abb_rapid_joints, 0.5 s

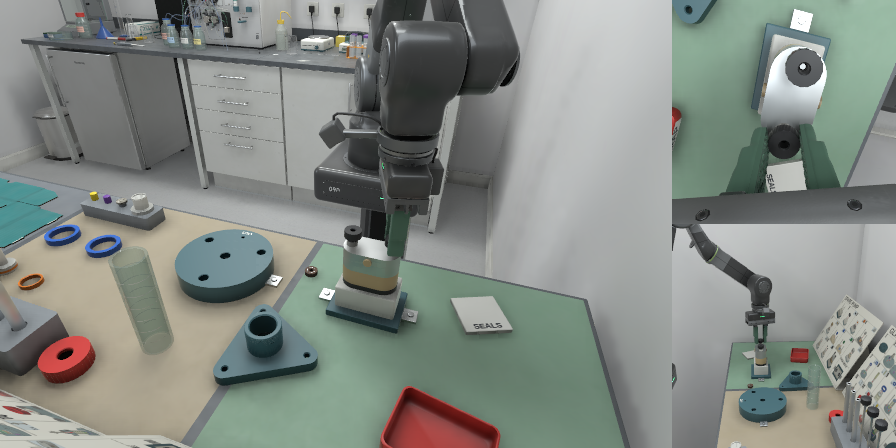R joints -25 35 91 0 54 96, 513 136 984, 0 -1 -100, -95 -32 1, 24. Torso joints 500. Base. Camera 940 200 1279, -80 -27 -54, -34 94 2
MoveAbsJ [-24.7,35.2,90.9,-0.2,54.2,96.3], vmax, fine, tool0;
g_MoveTo 24.4;
Set_torso [499.6];
Set_base [0.0,0.0,0.0];

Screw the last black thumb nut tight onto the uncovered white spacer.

MoveAbsJ [-24.7,35.2,90.9,-0.1,54.4,159.9], vmax, fine, tool0;
g_MoveTo 0.0;
